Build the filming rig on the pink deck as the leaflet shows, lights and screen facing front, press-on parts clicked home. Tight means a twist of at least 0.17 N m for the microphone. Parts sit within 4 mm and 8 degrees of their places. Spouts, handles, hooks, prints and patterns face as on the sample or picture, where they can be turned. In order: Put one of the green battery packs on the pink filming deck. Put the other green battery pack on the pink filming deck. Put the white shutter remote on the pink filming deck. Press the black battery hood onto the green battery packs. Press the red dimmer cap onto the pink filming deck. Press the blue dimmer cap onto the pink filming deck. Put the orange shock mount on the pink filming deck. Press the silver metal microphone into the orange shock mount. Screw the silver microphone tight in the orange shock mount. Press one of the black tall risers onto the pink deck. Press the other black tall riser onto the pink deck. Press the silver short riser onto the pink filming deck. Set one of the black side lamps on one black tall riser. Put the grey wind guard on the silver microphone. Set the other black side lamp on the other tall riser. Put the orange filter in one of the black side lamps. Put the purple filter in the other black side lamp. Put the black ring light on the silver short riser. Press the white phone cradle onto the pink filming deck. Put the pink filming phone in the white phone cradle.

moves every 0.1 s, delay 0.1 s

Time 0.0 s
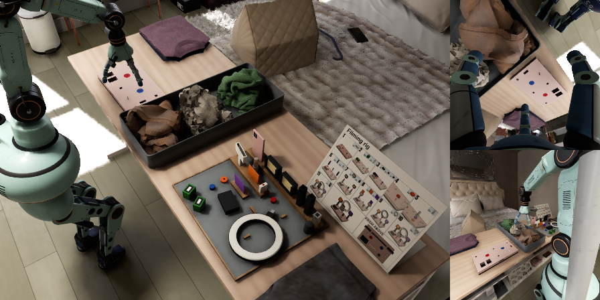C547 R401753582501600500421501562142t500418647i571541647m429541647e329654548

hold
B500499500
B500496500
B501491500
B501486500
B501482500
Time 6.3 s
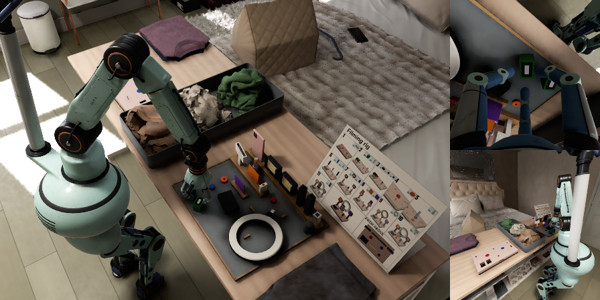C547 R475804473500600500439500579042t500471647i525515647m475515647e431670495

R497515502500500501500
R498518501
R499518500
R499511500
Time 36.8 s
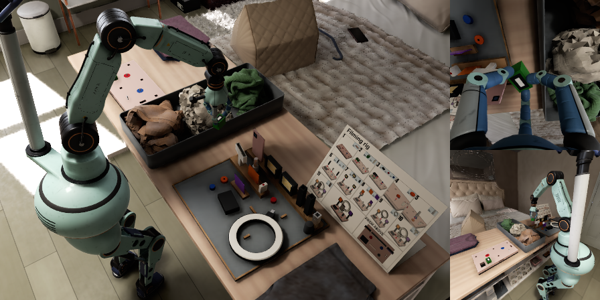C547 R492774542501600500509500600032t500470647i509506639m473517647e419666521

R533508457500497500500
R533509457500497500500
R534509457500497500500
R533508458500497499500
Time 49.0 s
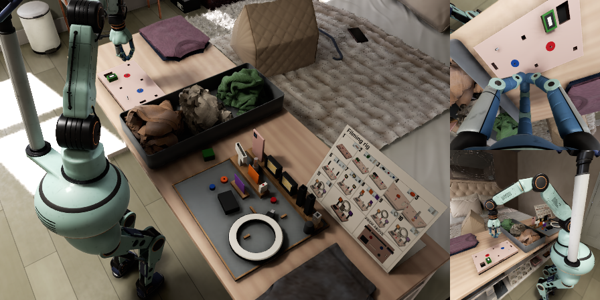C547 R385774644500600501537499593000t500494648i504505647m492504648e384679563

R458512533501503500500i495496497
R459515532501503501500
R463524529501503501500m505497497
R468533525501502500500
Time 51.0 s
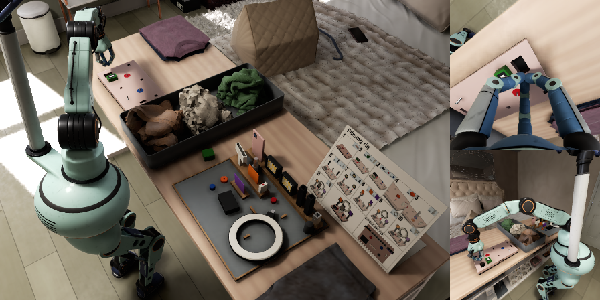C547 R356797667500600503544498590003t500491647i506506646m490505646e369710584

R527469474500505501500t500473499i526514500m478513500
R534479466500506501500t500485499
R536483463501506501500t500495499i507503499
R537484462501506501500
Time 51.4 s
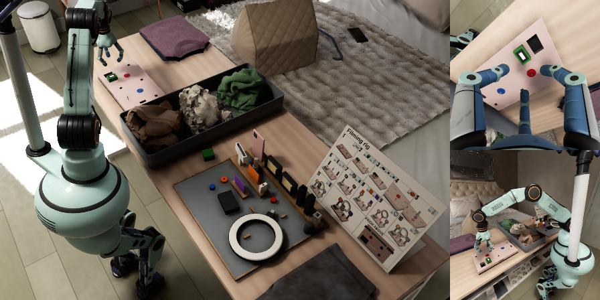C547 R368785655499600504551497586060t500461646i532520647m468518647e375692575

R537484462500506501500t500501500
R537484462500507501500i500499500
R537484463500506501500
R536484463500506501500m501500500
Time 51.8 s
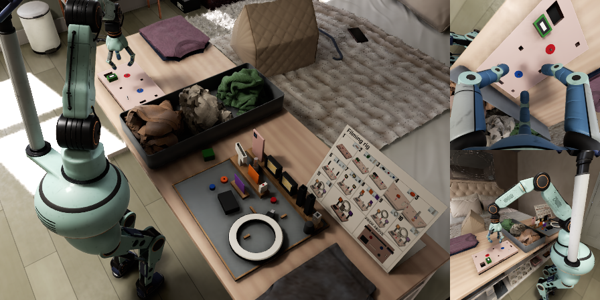C547 R384778638497600506559497581061t500461646i534520647m466519646e384676560

R537484463500507501500
R537486463500506500500
R537488462500506500500
R537489462500506501500
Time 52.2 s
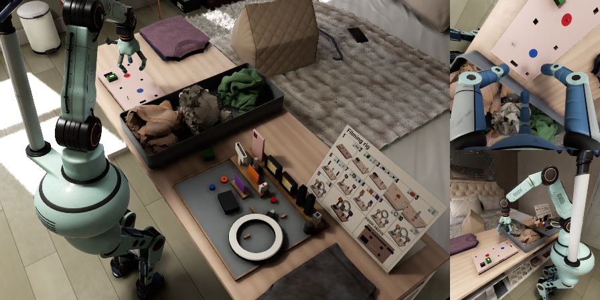C547 R400772622497600507566497575061t500461646i533520647m467519646e390666546

R538490462500506501500
R538491462500507501500
R538494462500507501500
R539495461500507500500
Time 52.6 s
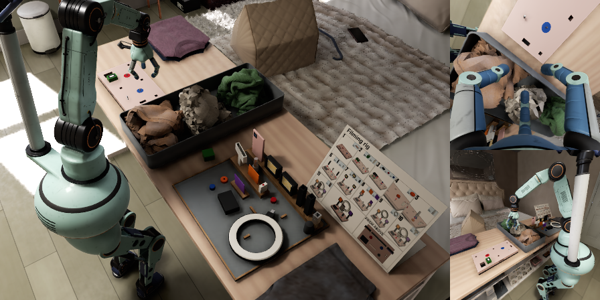C547 R416768605495599509573497568061t500461646i533520647m467519646e393660532

R538497462500506500500
R538498461500506501500
R538500461500507501500
R539502461500507500500
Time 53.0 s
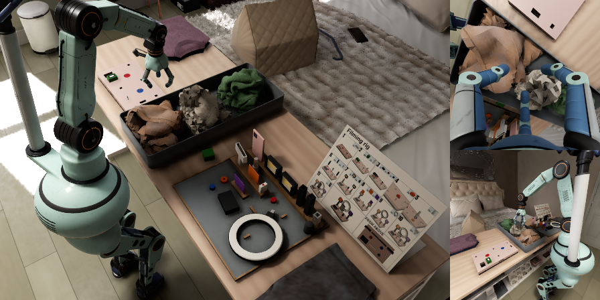C547 R433767588494599511580498561061t500461646i533520647m467519646e394658523

R539504461501506500500
R539505461501506501500
R538506462500507501500
R538508462500507500500
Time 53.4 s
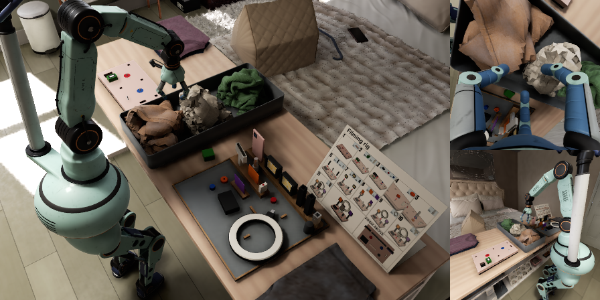C547 R450768571494599513585498553061t500461646i533520647m467519646e396657519

R538509462500506500500
R538509461500506500500
R538510461500507500500
R538512461500507500500
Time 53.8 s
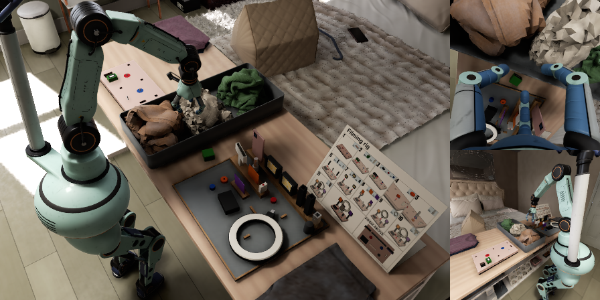C547 R466772554494599515590499544061t500462646i533520647m467519646e404659518

R536516464500506501500
R534523467500506501500
R530534473500505500500
R524543481500504500500
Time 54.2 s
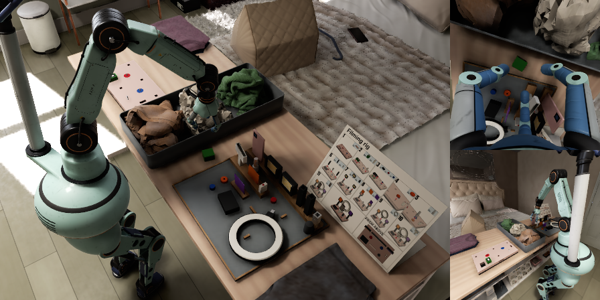C547 R481780539494598516594500535061t500462646i533520647m467519646e417664517

R515549490500503500500
R507549498500502499500
R501540502
R499527504
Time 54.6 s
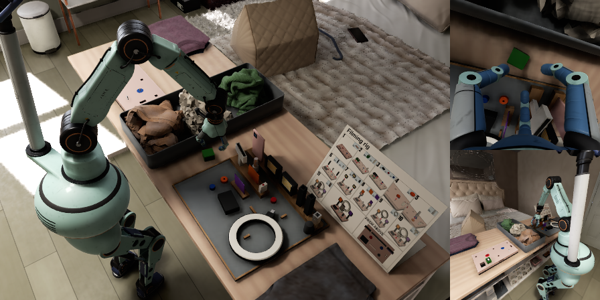C547 R487801535494598517595501532061t500462646i533520647m467519646e432673518

R499514503
hold
hold
hold
hold
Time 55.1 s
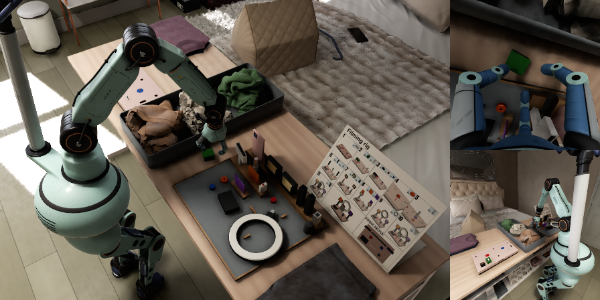C547 R487806536495598517595500532061t500462646i533520647m467519646e436677519

Rt500484501i496497502m504498502
hold
Rt500485500m504498502
Ri495497501m505497501
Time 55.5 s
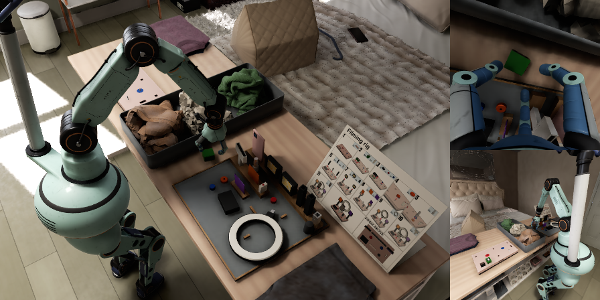C547 R487806536495598517595500532065t500448647i531518648m470517648e436677519

Ri494497500m506497500
Ri494497500m506496500
Ri493496500m507496500
Ri493496499m507496499
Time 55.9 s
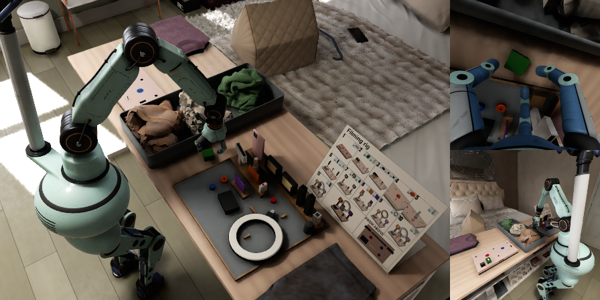C547 R487806536495598517595500532059t500444647i525514649m476514649e436677519

Ri493496499m507496499
Ri493496498m508496498
Ri493496499
Ri495497499m504498499
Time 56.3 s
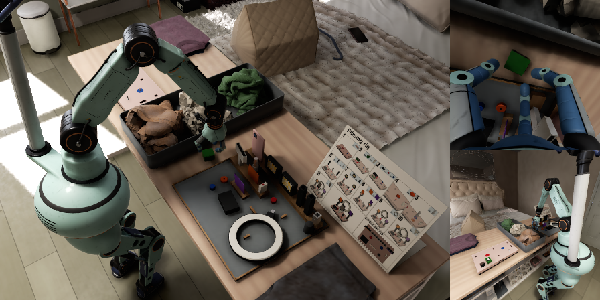C547 R487806536495598517595500532047t500444647i517510647m484509647e436677519

R500501500
R500507502500500499500
R500514503
R500518504500500499500
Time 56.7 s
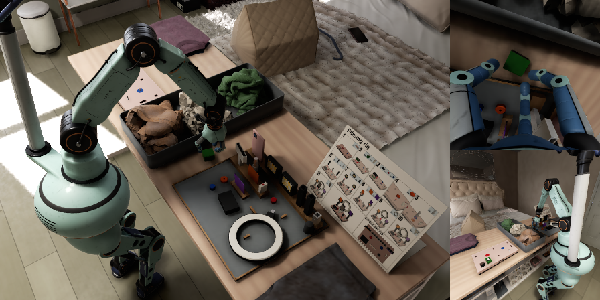C547 R487808536495599517595499532042t500444647i513508647m487508647e436677520

R501517504
R500511502
hold
hold
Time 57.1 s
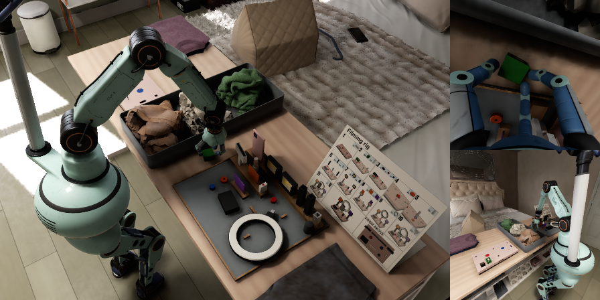C547 R487814538496599517595498532042t500444647i513508647m487508647e440681521

hold
hold
R500502500
R499505501
R499506501
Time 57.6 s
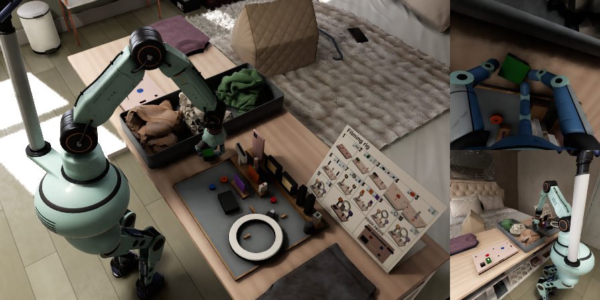C547 R487814538496599517595498532042t500444647i513508647m487508647e440681521

R500506501
R500505501
R500505501
R500505501
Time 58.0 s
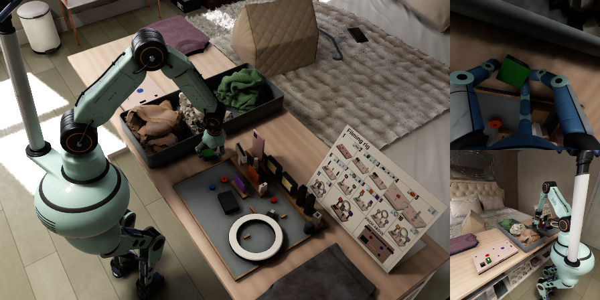C547 R487817538496599517595498532042t500444647i513508647m487508647e441683522

R500504501
hold
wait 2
Rt500513500i492495498m508495498
hold
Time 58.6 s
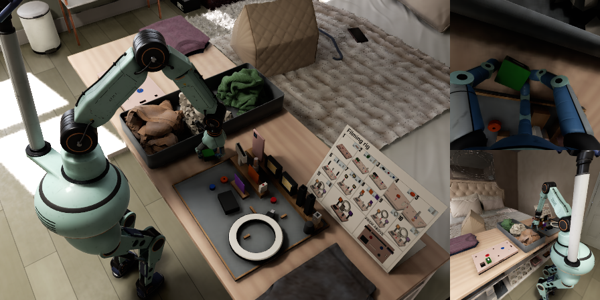C547 R487818538496599517595498532042t500444647i513508647m487508647e442684522

Ri492495498m508495498
Rt500513499i491494496m508494497
Rt500519497i491493495m508493495
Rt500523496i493493496m507493496
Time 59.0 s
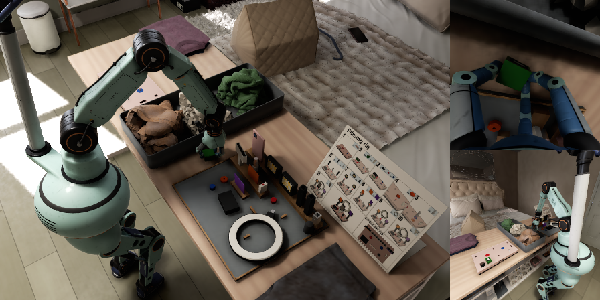C547 R487818538496599517595498532030t500450647i508506647m492506647e442684522

Ri495493496m506493496
Rt500523495m505492496
Rt500523495i496492497
hold
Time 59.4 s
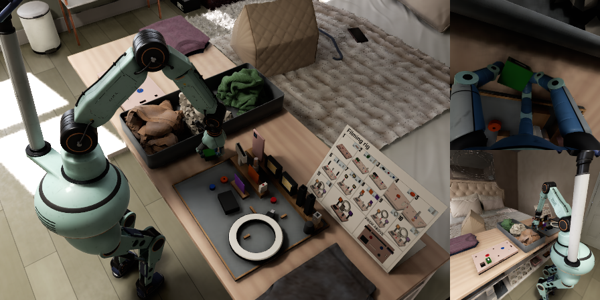C547 R486818538496599517595498532030t500454647i507508647m493509647e442684522

hold
R500494500
R500488500
R500486500
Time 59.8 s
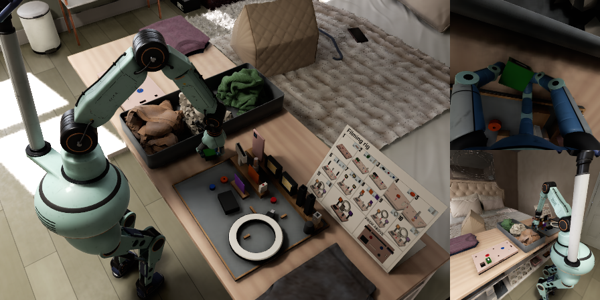C547 R487817538496599517595498532030t500455647i508510648m493510647e441683522

R500486500
R500491500
hold
hold
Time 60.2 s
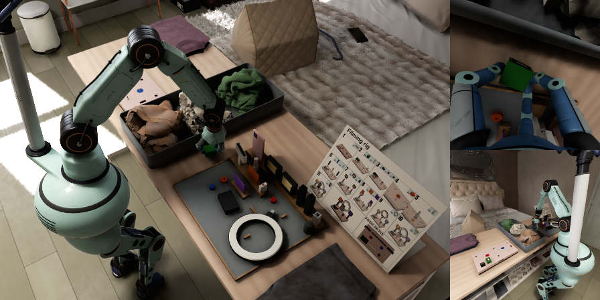C547 R486812538496599517595498532030t500456647i508510648m493510647e439680521

hold
hold
R499492498
R498484493501501500500
R495485479501503499500
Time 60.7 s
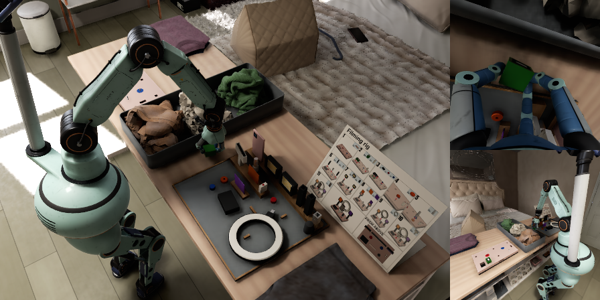C547 R486811538496599517595498532030t500456647i508510648m493510647e438679521

R492491465501505499500
R490498457500507500500
R489502453500507500500
R488504452501507500500
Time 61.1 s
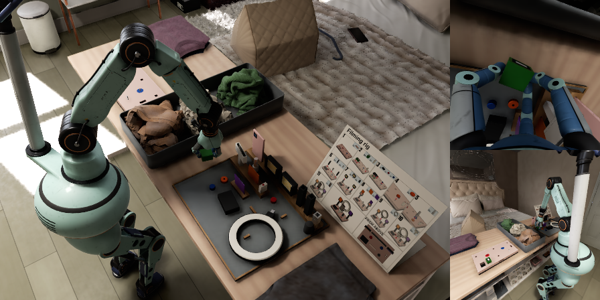C547 R483806525498598518597497525030t500456647i508510648m493510647e434674514

R487504452501507500500
R487503452500507500500
R488504452499507501500
R489506455500506501500
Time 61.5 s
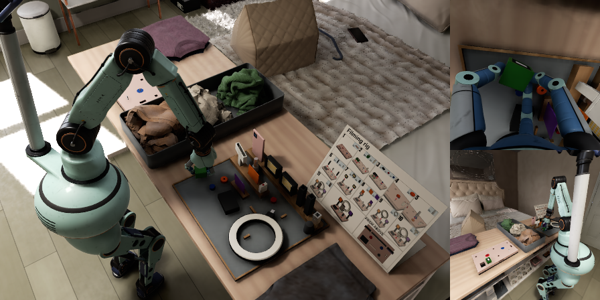C547 R478808504501598520599496515030t500456647i508510648m493510647e434673504

R489509460500505500500
R493513474499504500500
R497516487
R499511496
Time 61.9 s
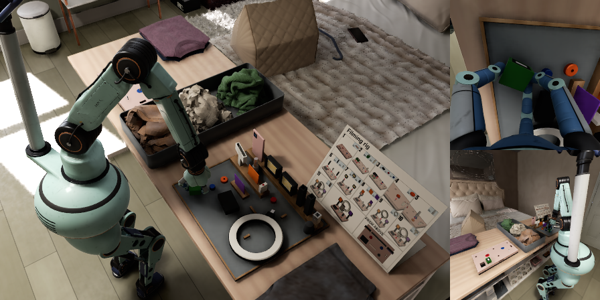C547 R474812488502598520600496507030t500456647i508510648m493510647e436674494

hold
hold
hold
hold
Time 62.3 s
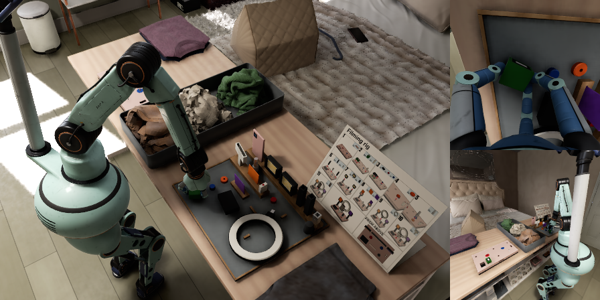C547 R473815487502598519600497507030t500456647i508510648m493510647e438676493

R501501501501500500500
R501503502503501500500
R502504502504501501500
R502505501504501501500
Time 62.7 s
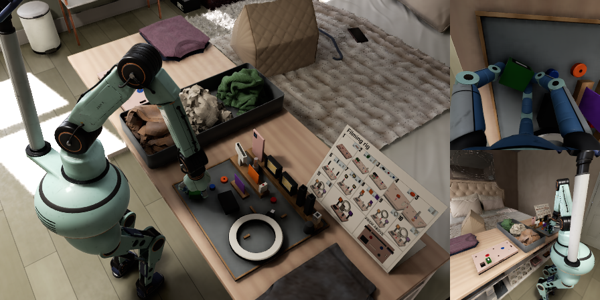C547 R474816487502598522600497506030t500456647i508510648m493510647e439677493

R502505501504500501500
R500499500499500500500
hold
hold
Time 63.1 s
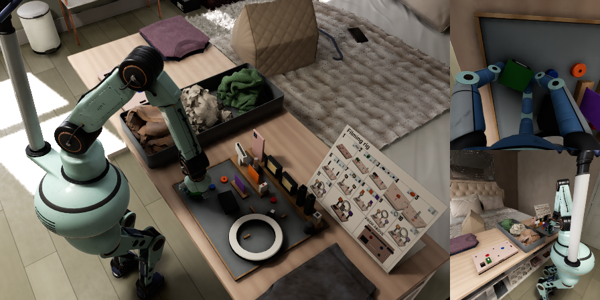C547 R474816487501597523600497506030t500456647i508510648m493510647e440678492

hold
hold
hold
Rt500487500i506504500m494503500
R500500499t500481499i506503500
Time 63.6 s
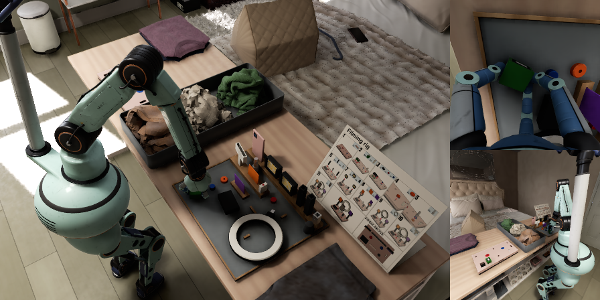C547 R474816487501597523600497506030t500456647i508510648m493510647e440677492

Rt500479499
Rt500490499i506502500m493503500
Rt500504500i504499500m495500500
Rt500510500i503498499m497498500
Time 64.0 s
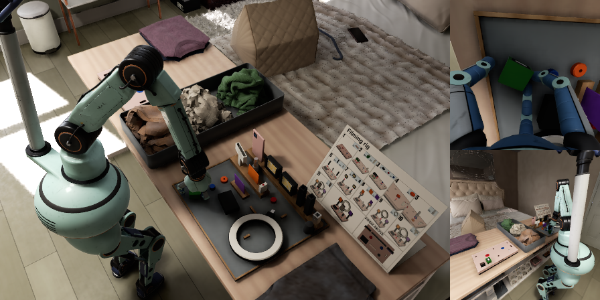C547 R474816487501597523600497506051t500436646i513513648m487513647e440678492

Rt500509500i501497499m499497500
Rt500505500
Rt500503500m500498500
Ri501499500
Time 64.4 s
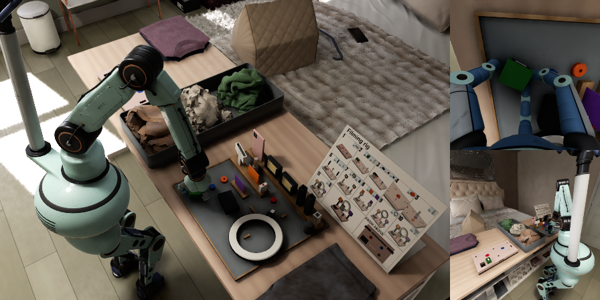C547 R474816487501597523600497506045t500447646i516510647m484510647e440678492

Ri501498500
Ri501499500
hold
hold
R499501501496500500500
